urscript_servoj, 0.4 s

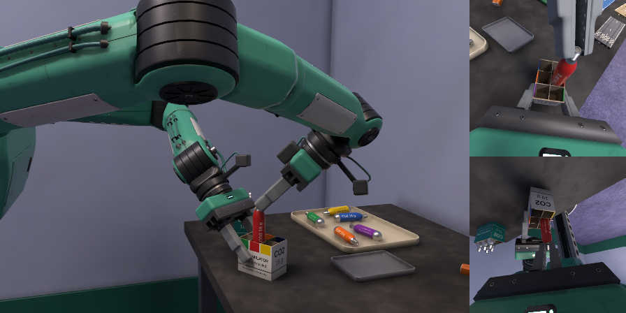R joints 106 39 -119 79 -34 95 -120, 568 -225 134, -61 35 -71, -50 -87 -1, 8. L joints 86 8 -103 99 46 -45 57, 559 -199 35, 40 -58 -71, -82 -57 0, 49. Torso joints 544. Camera 310 -938 344, 27 95 -17, 96 -28 0
servoj([1.8419, 0.6735, -2.0749, 1.3741, -0.5983, 1.6595, -2.0869]) # right
rq_move(236) # right
servoj([1.4927, 0.1335, -1.7982, 1.7290, 0.7973, -0.7904, 0.9921]) # left
rq_move(142) # left
set_torso([0.544])

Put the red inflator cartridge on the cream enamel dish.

servoj([1.9318, 0.6632, -2.0780, 1.4299, -0.6755, 1.6003, -2.0368]) # right
rq_move(255) # right
servoj([1.4899, 0.1333, -1.7998, 1.7273, 0.7947, -0.7888, 0.9923]) # left
rq_move(151) # left
set_torso([0.546])
